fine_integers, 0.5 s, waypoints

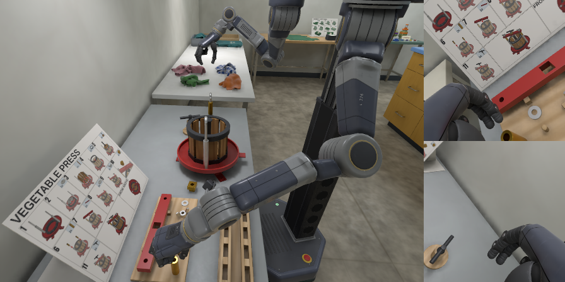R 340 -460 363, 0 0 -100, 99 12 0, 46, tips 15 16 124, 24 77 125, 7 77 125, -10 40 66, -22 39 60. L 575 381 97, 0 -1 -100, -97 25 0, 29, tips 15 -25 124, 23 -69 125, 7 -69 125, -10 -40 66, -22 -39 60. Base. Camera 548 718 666, -17 -82 -55, -98 19 1
34049,-45997,36277,-20832,-23495,-24,4594,1522,1632,12402,2355,7729,12525,657,7724,12500,-991,4036,6602,-2161,3871,5970,57530,38079,9709,19208,-24818,65,2879,1522,-2479,12419,2345,-6852,12522,655,-6865,12482,-1007,-3991,6588,-2159,-3864,5979,0,0,0

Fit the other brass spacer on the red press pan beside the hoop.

34058,-46002,36273,-20831,-23494,-24,4590,1532,1556,12405,2353,7744,12527,654,7715,12500,-997,4044,6560,-2139,3865,5970,57447,38117,6586,19201,-24815,59,2077,1522,-2879,12419,2345,-6452,12522,655,-6515,12482,-1013,-3989,6574,-2134,-3862,5975,-1,1,0
